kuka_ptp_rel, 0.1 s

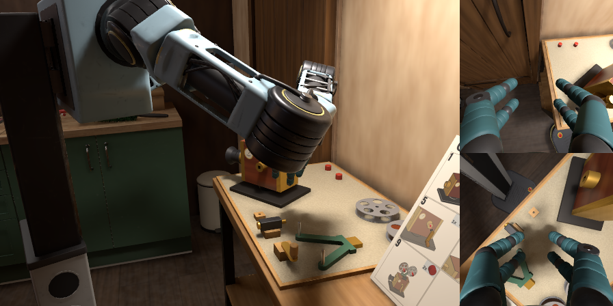R joints 30 55 -41 115 76 -93 19, 384 -205 141, -13 24 -96, 89 46 -1, 36, tips 19 -26 131, 19 26 131, -19 26 131, -19 -26 131. L joints 11 42 -12 121 44 -75 96, 521 221 209, 58 -28 -76, -42 -91 1, 57, tips 19 37 131, 19 -37 131, -19 -37 131, -19 37 131. Torso joints 825. Base. Camera -142 -835 456, 49 82 -31, 85 -52 -5

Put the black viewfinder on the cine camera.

R: PTP_REL {A1 0.21, A2 -0.17, A3 -0.80, A4 -0.45, A5 0.74, A6 -1.21, A7 -3.93}
R: GRIP(35.7)
L: GRIP(57.6)
